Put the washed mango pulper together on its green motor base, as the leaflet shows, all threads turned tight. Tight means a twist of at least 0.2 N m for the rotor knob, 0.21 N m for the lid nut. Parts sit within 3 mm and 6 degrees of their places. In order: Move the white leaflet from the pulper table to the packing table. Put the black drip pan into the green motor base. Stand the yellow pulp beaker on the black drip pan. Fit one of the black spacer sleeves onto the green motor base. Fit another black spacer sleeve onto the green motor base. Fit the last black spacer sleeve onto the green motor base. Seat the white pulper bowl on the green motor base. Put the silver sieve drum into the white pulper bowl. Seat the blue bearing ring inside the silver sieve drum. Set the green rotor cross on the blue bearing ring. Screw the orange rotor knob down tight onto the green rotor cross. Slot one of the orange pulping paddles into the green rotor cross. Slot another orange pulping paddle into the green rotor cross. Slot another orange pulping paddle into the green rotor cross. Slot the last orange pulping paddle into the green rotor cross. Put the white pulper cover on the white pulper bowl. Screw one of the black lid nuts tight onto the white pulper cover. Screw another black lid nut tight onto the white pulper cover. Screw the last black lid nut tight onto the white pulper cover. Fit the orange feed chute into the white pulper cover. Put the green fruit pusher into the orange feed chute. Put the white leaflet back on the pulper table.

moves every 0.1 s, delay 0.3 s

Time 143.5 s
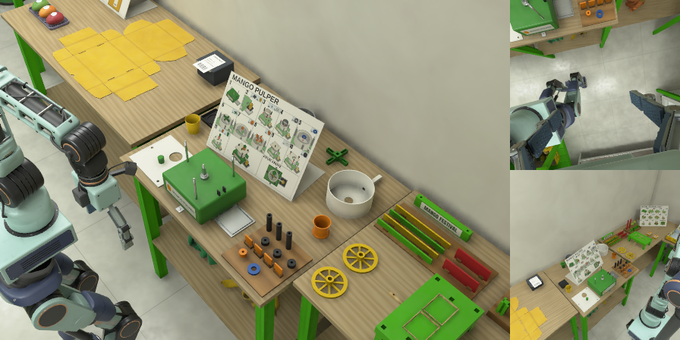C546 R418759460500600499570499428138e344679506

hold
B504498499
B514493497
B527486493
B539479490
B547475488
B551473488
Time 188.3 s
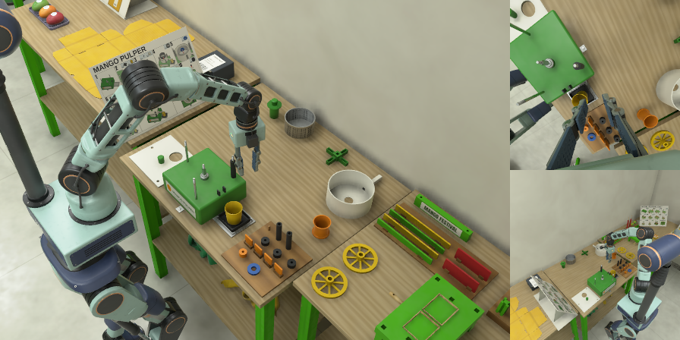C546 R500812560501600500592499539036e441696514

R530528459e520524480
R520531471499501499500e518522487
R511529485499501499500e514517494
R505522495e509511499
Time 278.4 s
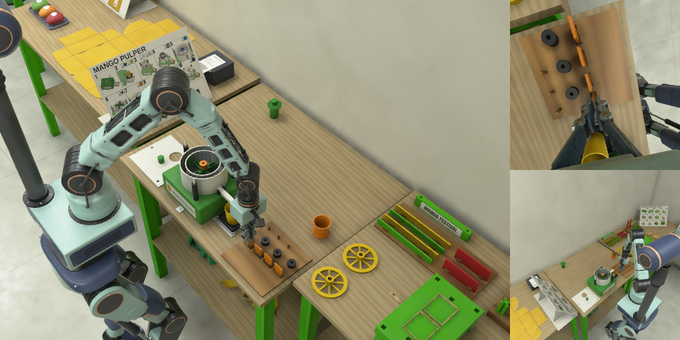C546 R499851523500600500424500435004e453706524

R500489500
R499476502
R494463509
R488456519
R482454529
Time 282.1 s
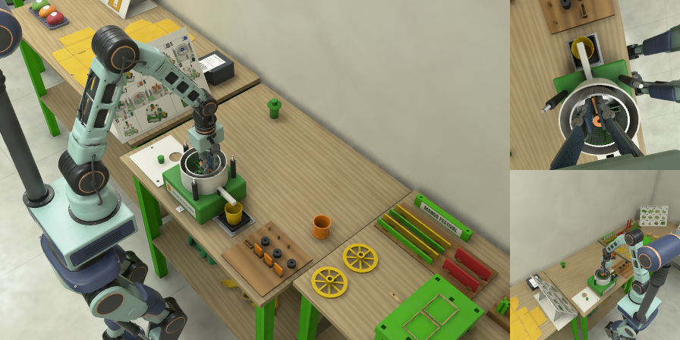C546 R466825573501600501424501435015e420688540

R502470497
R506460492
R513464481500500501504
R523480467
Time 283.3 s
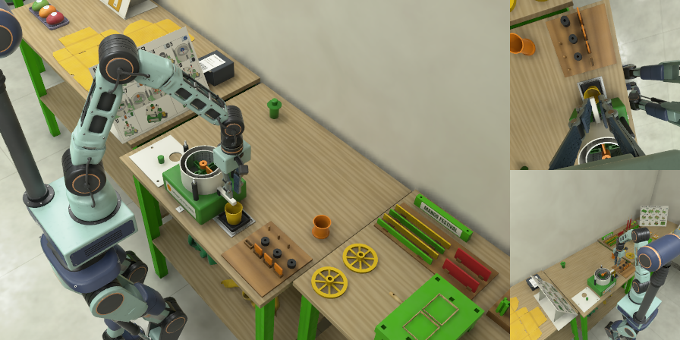C546 R489817540499600501424500435019e424687529

R526535462
R517535474
R509529487
R503522496e513512495
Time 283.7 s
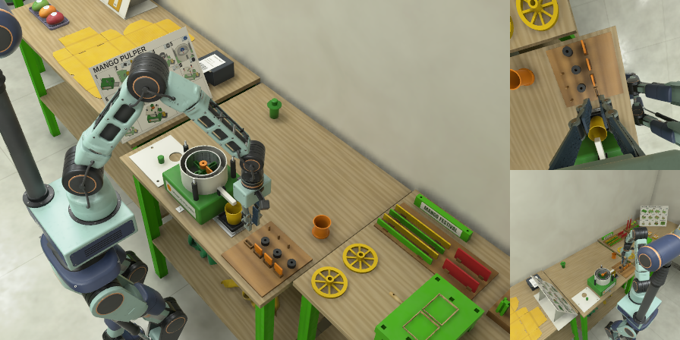C546 R503831519499600501424500435019e441696524

R501513500
hold
hold
hold
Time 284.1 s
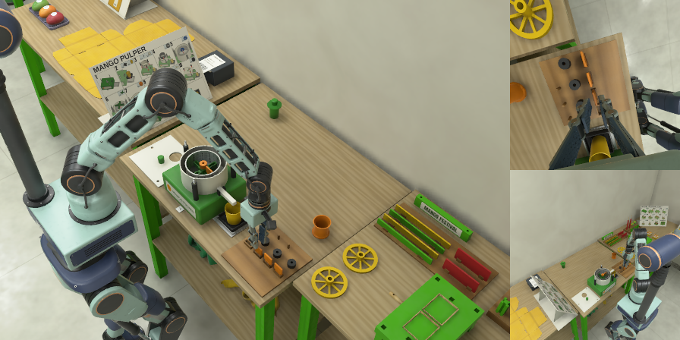C546 R507842514500600501424500435019e451704520

R500500500
R500505500
R500512501
R500517501
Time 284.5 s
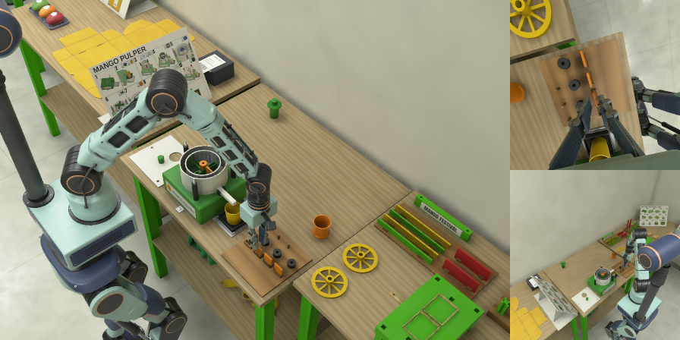C546 R507843514500600500424500435019e451705520

R500518500
R500514500
R500507500
hold
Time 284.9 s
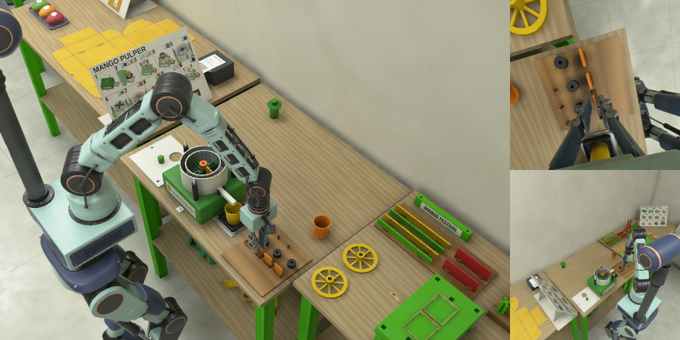C546 R507848515500600500424500435019e454707520

hold
R500500500500500500481
hold
hold
hold
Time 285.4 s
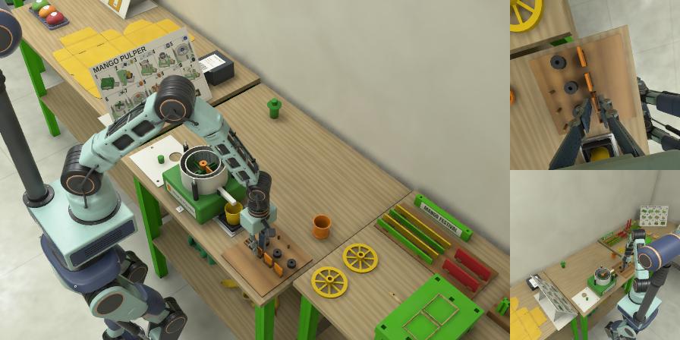C546 R507851515500600500424500435019e456709520

hold
hold
hold
hold
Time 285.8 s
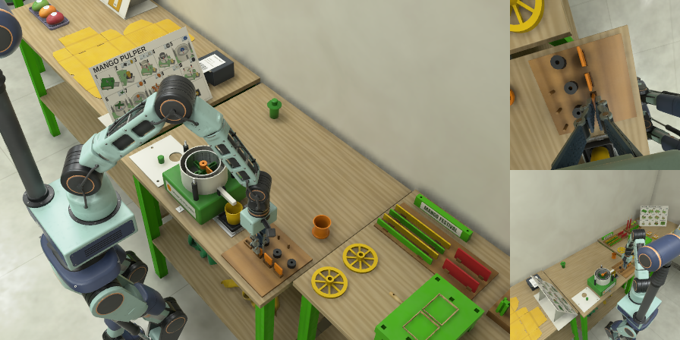C546 R507851515500600500424500435004e456710520

R500489500
R499476501
R495462506
R491453513
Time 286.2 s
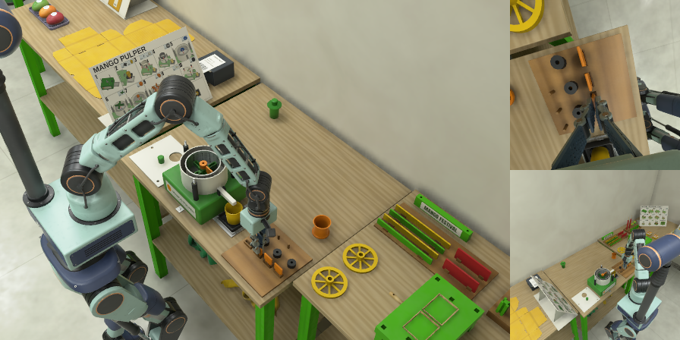C546 R507850515500600500424500435004e456710520

R483452524
R476456534
R471465541
R468471546
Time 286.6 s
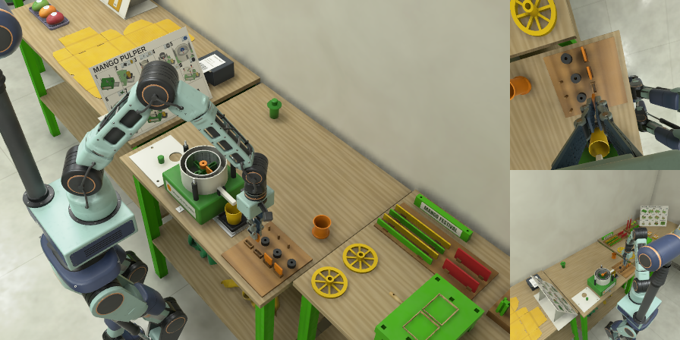C546 R504833518501600500424501435004e446700522

R467476548
R466477548
R465478549
R466479548
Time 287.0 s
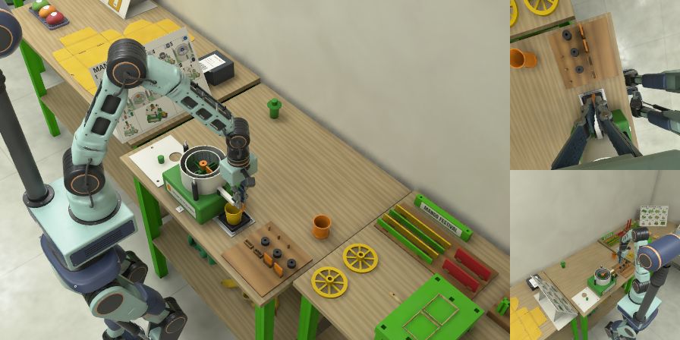C546 R491818536501600500424501435004e429689528

R466479548
R467479548
R466483550
R466489549
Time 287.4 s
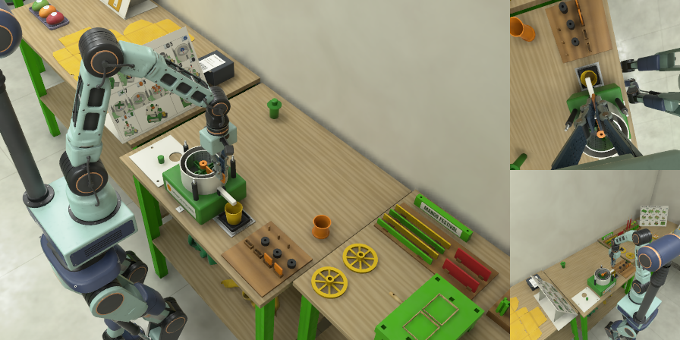C546 R476808557501600500424501435004e414683530

R469504544
R475520535
R485533521
R495536509e518508516
